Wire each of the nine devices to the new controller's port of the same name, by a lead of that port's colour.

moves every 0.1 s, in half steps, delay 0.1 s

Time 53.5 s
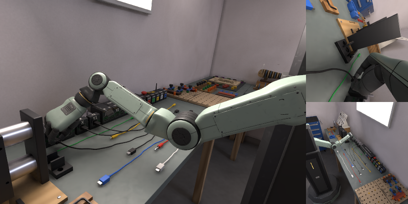C519 R421594398457587524451500413005t520539648i521572650m508554576r486552567e532563379

R496502505t502519494i503482494
Rt502521493i503480493
R495502503t503522493i503479493
hold
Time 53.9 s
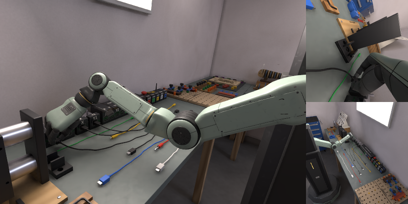C519 R421594399457587524452500413004t520539648i521571650m508554576r486552567e532563379

R496500505i504479492
hold
hold
R492502507t502525491i503475490
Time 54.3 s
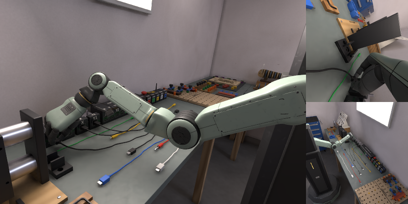C519 R420594399457587524452500413004t521539648i522571650m508554576r486552567e532563379

R487502510500498500500t503533487i505468485
R484502512t503534486i506467485
R485502514501500502500t503534486
R482504516501500502500i506467484
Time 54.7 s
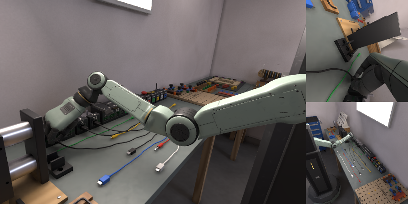C519 R419594399457587523453500412003t522540648i522571650m508554576r486552567e530560380

R477504516i505466484
hold
hold
R489506513
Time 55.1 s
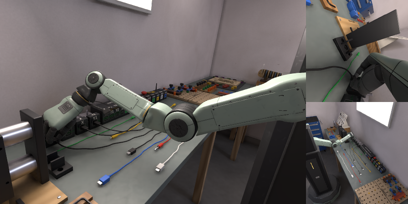C519 R417594400457587523453500412003t525541648i523572650m508554576r486552567e529558381

hold
R491506512
R495506510501502502500
R499504505501504502500
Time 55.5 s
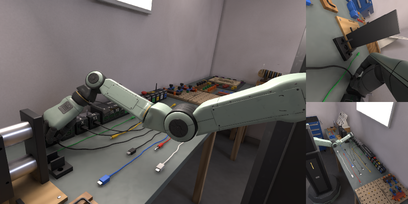C519 R417594400456587523453500412003t525541648i523572651m508554576r486552567e529558381

R504504502501506502500
R506502499
R507502500502502499500
R505502501
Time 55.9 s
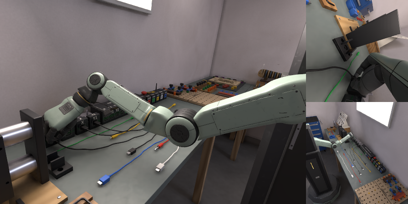C519 R418594400456586525450500413003t522541648i522572651m508554576r486552567e531561380

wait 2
R504500502t501517494i502481493
R504498502t500501500i500499500
Rt500499500i500501500
R504492500
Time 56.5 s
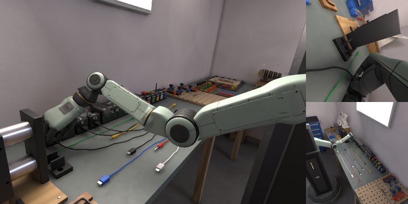C519 R418594400457587525450500413005t522540648i522574651m508554576r486552567e531561379

R511474495t500499499i500499499
R523456495497504499500t500499500i500499500
R549464503484520496500t500495500i500504499m500500501r500499501
R572482515467538492500t499495501i499505500m500499506r500498506
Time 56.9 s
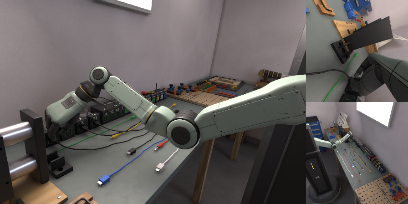C519 R422587399458587525447498415006t522539648i522575651m508554576r486552567e532563379

R586496522459548490500t498496500m500499505
R591500527456552489500i499501500m500499509r500499507
R594502527455552488500t499499500r500499506
R594502527455550488500m500500506r500499505
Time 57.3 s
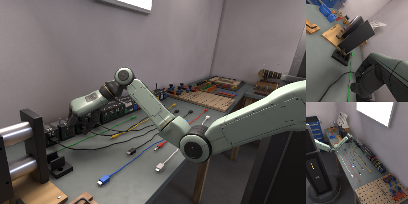C519 R442586403470595509420481443012t520534648i521579651m508552584r486549575e544575381

R595502529456550489500r500499503
R597502528456552489500m500500503r500500502
R597502528455552488500
R596504526455550488500
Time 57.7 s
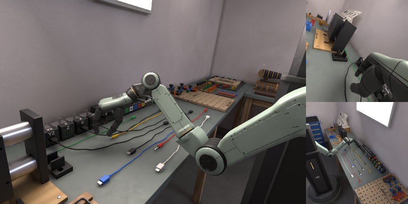C519 R463587408477596487404475486013t520534648i521579650m508552589r486548579e559586381

R596510526456550489500
R596514526458550488500
R596520526458548488500
R592524524460546489500
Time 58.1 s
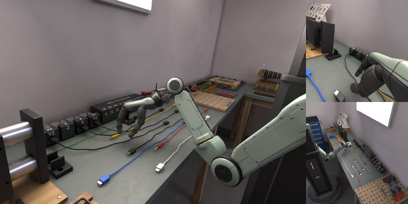C519 R484588413474590465406485530013t520534648i521579650m508552590r486549580e574594379

R575522520466538490500
R555518513474528492500
R530510507485514495500
R509504504496504498500
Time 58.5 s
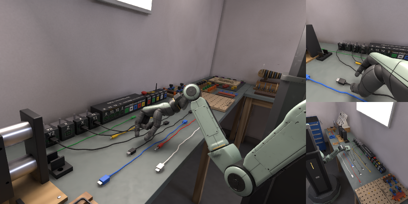C519 R499592416468582453417499555013t520534648i521579650m508552590r486549580e585599374

hold
hold
R490506483t499499500i499501499
R478510467
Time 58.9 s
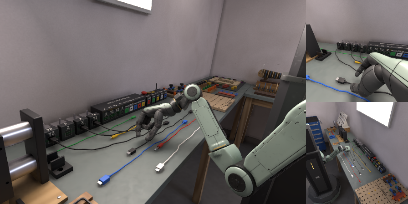C519 R499592416468582453417500556013t520534648i521579650m508552590r486549580e586599374

R470514458i500501500
R467516457500502500500
R474520464
R484522477
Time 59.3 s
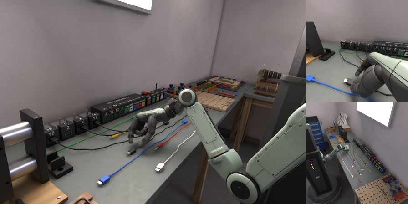C519 R492596407468582453417500556014t519533648i520580650m508552590r486549580e585600369

R493524488
R498522497
R500514500
hold
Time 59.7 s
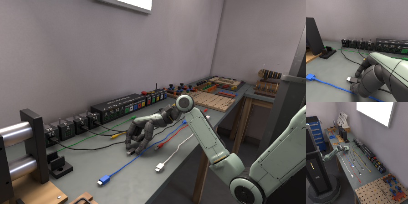C519 R491600405468582453417500556014t520533648i520580650m508552590r486549580e587602366

hold
Rt499501500i500498500
Rt499504500i500495500
hold
Rt499504500i501495500
Rt499505500i501495500
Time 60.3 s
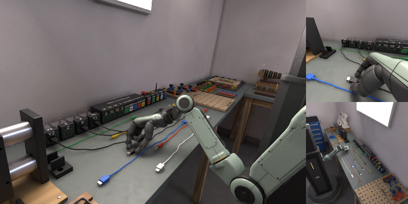C519 R491600405468582452417500556011t521534649i521576650m508552590r486549580e587602366

Rt498505500i500495500
Rt498505500i500495500
Rt498502499i500498499
Rt499510497i502491497m500500498r500500498
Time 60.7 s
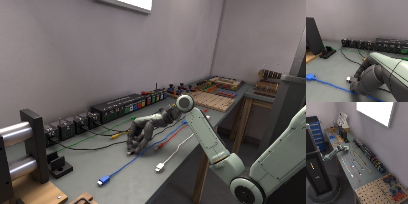C519 R491600405468582452417500556007t521536650i521572651m508552590r486549580e587602366

Rt500518494i503484494m500499496r500500496
Rt500524492i503480492
Rm500500496r500500496
Rt500522493m500500496r500500497
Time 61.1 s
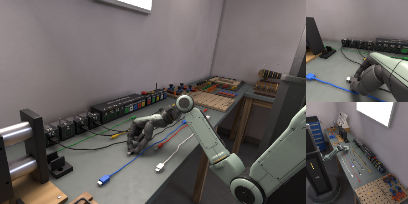C519 R491600404468582452417500556004t522538649i521570650m508551586r486549576e587602366

Rm500500496r500500497
Rm500500496r500501497
R500500500
R500478500m500500496r500501497
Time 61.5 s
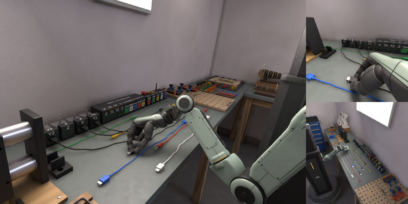C519 R491600404468582452417500556004t522538649i521570650m508552581r486549572e587602366

R498454497
R490436483500506500500t500515495i502486495m500501497r500501497
R482432466500512500500t500510498i501492498
R469434446500518500500t501511497i502491497m500502498r500501498
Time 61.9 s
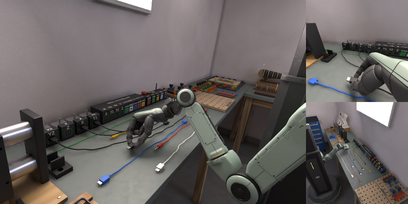C519 R490592403467582453418500558004t520538648i521570650m508552577r486550569e584600368

R460442431500522500500t502513496i502488496r500501499
R457456425500526500500t502515496i502485495
R458470427500530500500t502517495i502483494
R459484429500532500500t502519494i503481493
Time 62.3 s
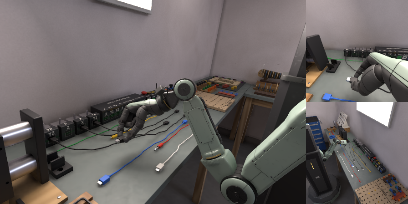C519 R481579389460582460429500571005t520538648i521571650m508554575r486552567e577599364

R460496431500532500500t503521493i504479492
R460502431501532502500
R462512434501534502500
R463520436500536500500
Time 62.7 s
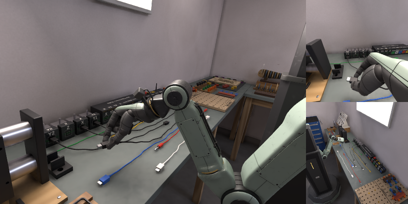C519 R472577374451582471449500586004t520539648i522571650m508554575r486552567e572599353

R464528437500540500500
R465536442500546500500
R468538459500548500500
R473530486500548500500
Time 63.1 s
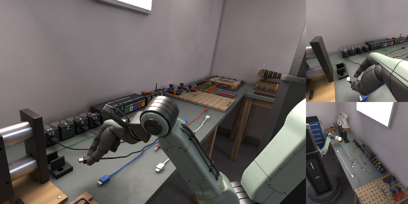C519 R464584361444582488479500598004t520539648i523571650m508554575r486552567e568598342

R479522515500548500500
R486516542500548500500
R490512557500550500500
R490510565500550500500
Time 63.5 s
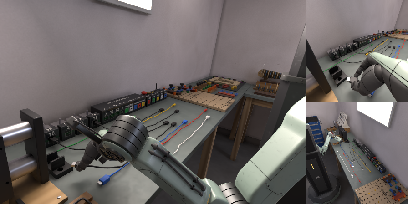C519 R459589364443582509516500599004t520539648i523571650m508554575r486552567e560594338

R491510566500548500500t504521493
R491510566500548500500
R491516555500540500500
R494524536499526498500
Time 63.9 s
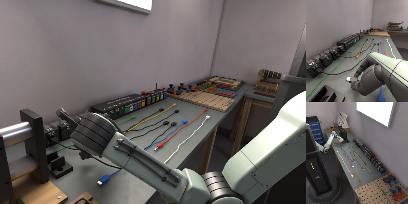C519 R457592380450582530551500586004t521539648i523571650m508554575r486552567e548587340

R498532520499514498500
R500536507t503518494i502482493
R500532500t503512497i501488496
R502516499t502509498i500491497
